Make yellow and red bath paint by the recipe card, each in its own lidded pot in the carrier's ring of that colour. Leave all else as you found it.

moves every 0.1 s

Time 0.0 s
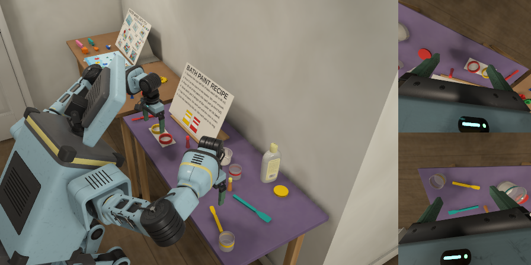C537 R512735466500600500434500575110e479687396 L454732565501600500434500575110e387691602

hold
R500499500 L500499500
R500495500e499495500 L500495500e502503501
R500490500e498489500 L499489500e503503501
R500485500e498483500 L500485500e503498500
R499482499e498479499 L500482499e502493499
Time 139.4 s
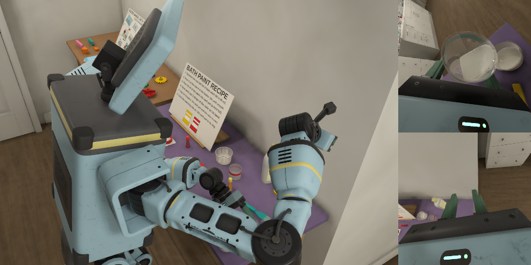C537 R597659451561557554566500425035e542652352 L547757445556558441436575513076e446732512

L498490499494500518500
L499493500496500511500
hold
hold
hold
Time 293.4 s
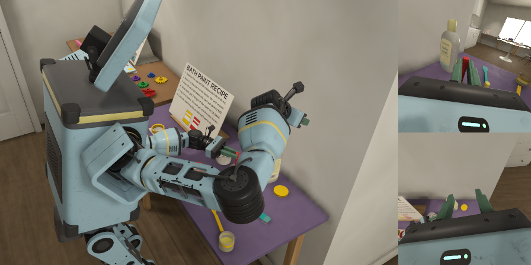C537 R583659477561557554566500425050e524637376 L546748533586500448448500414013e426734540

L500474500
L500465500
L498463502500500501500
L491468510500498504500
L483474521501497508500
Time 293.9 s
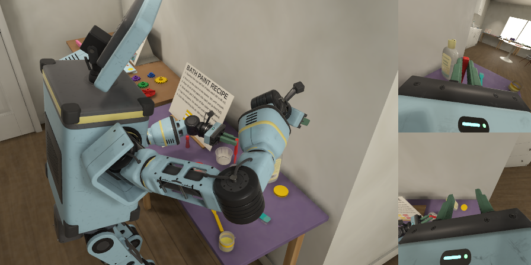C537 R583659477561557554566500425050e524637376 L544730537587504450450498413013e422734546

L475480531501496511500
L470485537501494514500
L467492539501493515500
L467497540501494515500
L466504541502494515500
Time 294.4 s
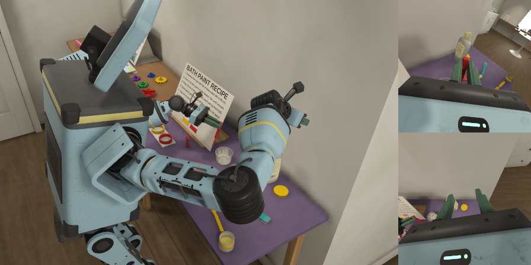C537 R583659477561557554566500425050e524637376 L526724557587529461462489408013e408734561

L466509542502494515500
L466510541501494515500
L465510541501494515500
L465510542502494515500
L465510541502494515500
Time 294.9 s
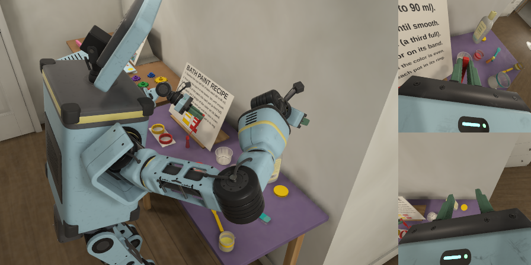C537 R583659477561557554566500425050e524637376 L507729580580554472478483404013e395729574

L464510542502494515500
L464509542502494515500
L464509541502494515500
L464509541502494515500
L464509541501494515500
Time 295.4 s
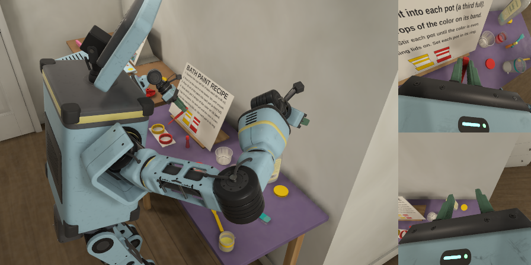C537 R583659477561557554566500425050e524637376 L486735603564575483494482402013e384720585

L464509541501494515500
L463509542502494515500
L463508541502494515500
L463508541502493515500
L464509541502493515500
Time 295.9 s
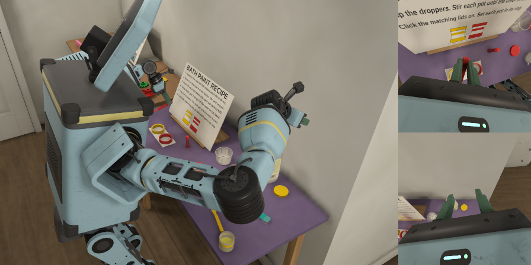C537 R583659477561557554566500425050e524637376 L468739624544589490509485402013e378710594

L465515539502494515500
L467522536502494516500
L469531532502494516500
L472537529503494515500
L474540527503494515500
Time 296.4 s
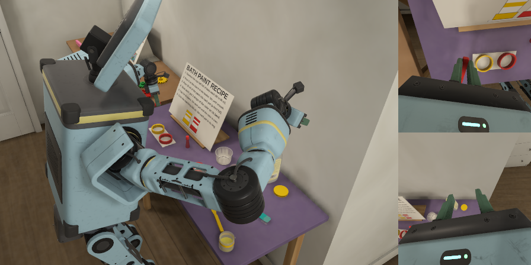C537 R583659477561557554566500425050e524637376 L448755644515599497525494403013e379704598

L475539526502494514500
L481537520502495510500
L488535513502497507500
L494532506501499504500
L499528502
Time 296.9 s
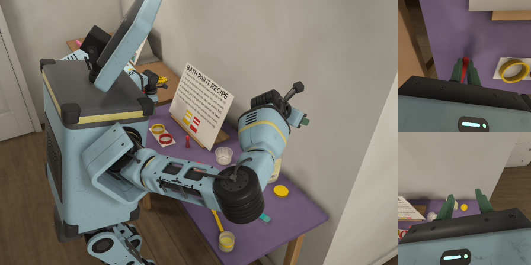C537 R583659477561557554566500425050e524637376 L440774652500600499532499405013e387707598

L501521500
L501514499
L500507500
hold
hold
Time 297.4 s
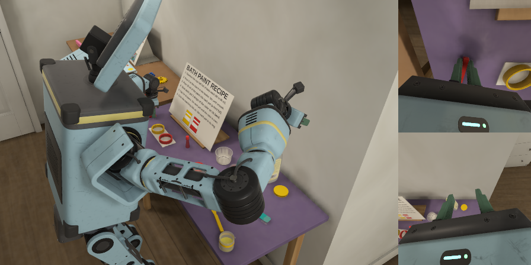C537 R583659477561557554566500425050e524637376 L441779652499600500532500405013e390709597

hold
L500503500501500499518
hold
hold
hold
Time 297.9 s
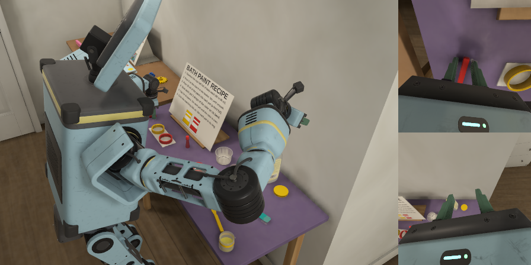C537 R583659477561557554566500425050e524637376 L440780652499600500532500405030e390709597

hold
hold
L501487499500500500505
L501473499e489490507
L500464501
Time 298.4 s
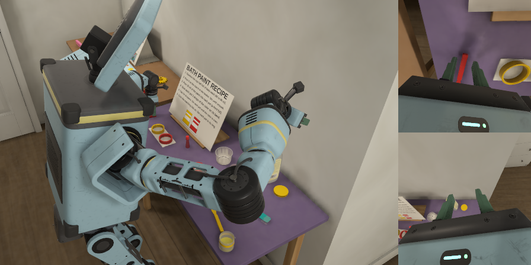C537 R583659477561557554566500425050e524637376 L441772652500600501532501405035e387707598

L499461500
L500456500
L500452500499500500500
L500449500
L500448500
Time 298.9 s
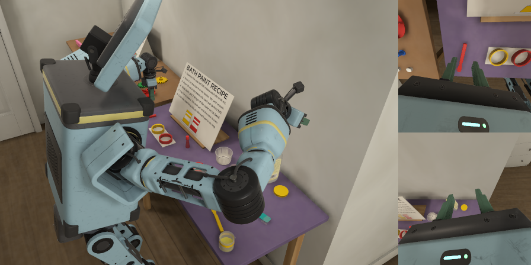C537 R583659477561557554566500425050e524637376 L441749652500600500532500405035e382699602

L500449500
L500449500e500480510
L500448500
L500449500
L500450500e501473512
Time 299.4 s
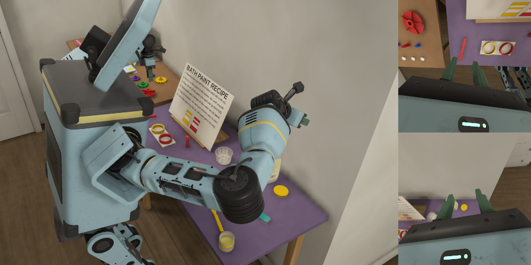C537 R583659477561557554566500425050e524637376 L441717652500600500532500405035e382689607

L500451500e497464513
L499459500e497467510
L500469500e499475506
L500485500e500487503
L500495501
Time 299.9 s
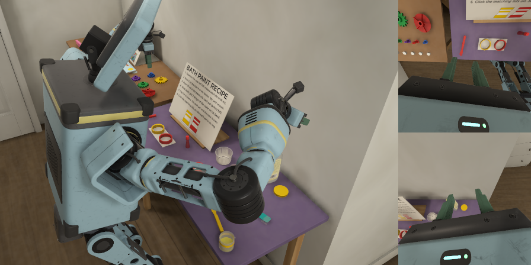C537 R583659477561557554566500425050e524637376 L441701652500600500532500405035e381674612

hold
hold
hold
B500497497
B501493493
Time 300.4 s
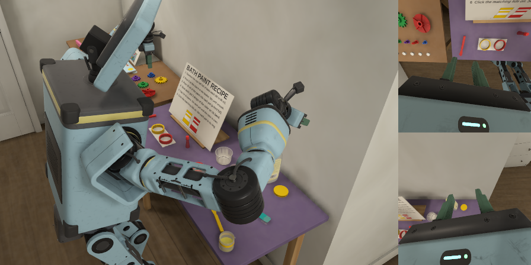C537 R583659476562557554566500425050e524637375 L442701652500600500531500405035e382674612

B503488488
B504483483
B504479478
B504476474
L500499499 B505472471
